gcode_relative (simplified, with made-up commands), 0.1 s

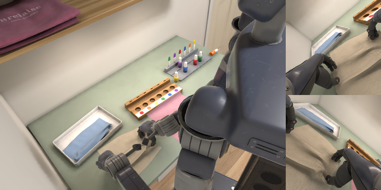R 368 41 15, 4 3 -100, 95 -30 3, 55, tips 15 15 124, 24 84 125, 6 84 125, -10 41 63, -21 39 58. L 426 233 28, 2 -4 -100, -95 30 -3, 25, tips 15 -24 125, 24 -65 125, 6 -65 126, -10 -40 66, -21 -39 60. Base. Camera 25 518 895, 41 -58 -70, -86 -51 -8

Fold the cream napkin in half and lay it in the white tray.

T1 G91 G1 X0.0 Y0.0 Z0.0 A0.0 B0.0 C0.0 S73.6
T1 M100 (thumb) 0.1 -1.4 -0.1
T1 M100 (middle) 0.1 -2.5 0.4
T1 M100 (little) -0.2 0.0 1.0
T2 G91 G1 X3.9 Y-2.7 Z2.9 A-0.1 B0.0 C-0.5 S22.0
T2 M100 (thumb) 0.1 -1.1 -0.3
